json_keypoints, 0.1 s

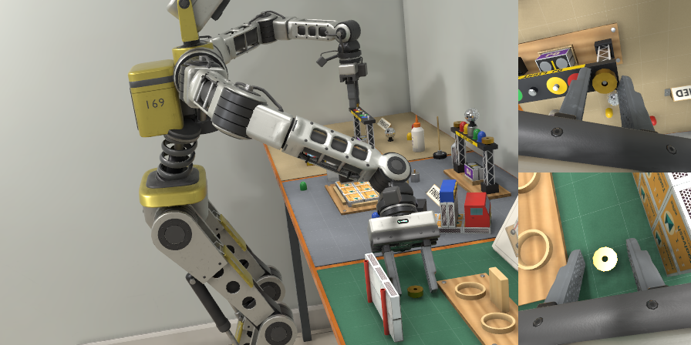R 347 -720 17, -6 -68 -73, -100 8 0, 47. L 481 232 135, 0 0 -100, 42 91 0, 32. Base. Camera 73 -1685 542, 5 96 -29, 99 -9 -14
{"right": {"points": [354.1, -638.6, 105.2, 381.1, -723.0, 17.5, 313.9, -717.5, 17.5]}, "left": {"points": [481.2, 232.3, 254.7, 492.3, 255.6, 134.7, 470.5, 208.9, 134.7]}, "base": [0.0, 0.0, 0.000]}

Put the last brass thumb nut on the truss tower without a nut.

{"right": {"points": [354.1, -638.6, 105.2, 381.1, -722.9, 17.5, 313.9, -717.5, 17.5]}, "left": {"points": [481.2, 232.3, 260.2, 494.0, 259.2, 140.2, 468.8, 205.3, 140.2]}}
